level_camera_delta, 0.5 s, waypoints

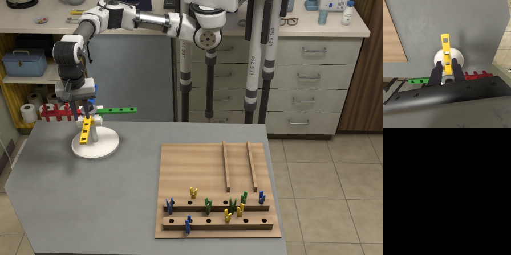R -347 811 1023, 1 100 0, -98 1 -21, 24. Base. Camera 1030, 0 64 76, 100 0 0

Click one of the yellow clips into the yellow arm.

R669530399501484500500 B500500500
